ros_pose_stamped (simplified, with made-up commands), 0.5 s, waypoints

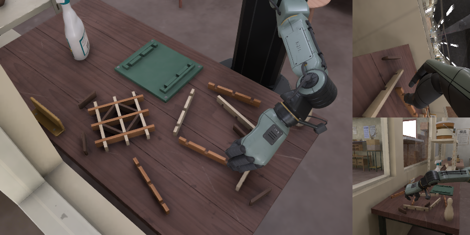R 738 205 56, 9 -56 -83, 100 5 7, 10, tips 20 35 149, 21 77 150, 8 53 89, -14 49 79. Base. Camera 1151 296 777, -50 -33 -80, -52 85 -2
pose: {position: {x: 0.7377, y: 0.2053, z: 0.0560}, orientation: {x: 0.665, y: 0.686, z: -0.176, w: 0.237}}
gripper: {position: 0.0102}
thumb: {thumb_x: 0.0195, thumb_y: 0.0353, thumb_z: 0.1488}
index: {index_x: 0.0207, index_y: 0.0767, index_z: 0.1500}
middle: {middle_x: 0.0081, middle_y: 0.0525, middle_z: 0.0895}
ring: {ring_x: -0.0139, ring_y: 0.0485, ring_z: 0.0795}
base: {forward: 0.0000, left: 0.0000, turn_left: 0.000}

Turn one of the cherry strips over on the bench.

pose: {position: {x: 0.7379, y: 0.2043, z: 0.0202}, orientation: {x: 0.665, y: 0.686, z: -0.176, w: 0.237}}
gripper: {position: 0.0103}
thumb: {thumb_x: 0.0196, thumb_y: 0.0373, thumb_z: 0.1488}
index: {index_x: 0.0206, index_y: 0.0752, index_z: 0.1499}
middle: {middle_x: 0.0081, middle_y: 0.0526, middle_z: 0.0897}
ring: {ring_x: -0.0139, ring_y: 0.0485, ring_z: 0.0796}
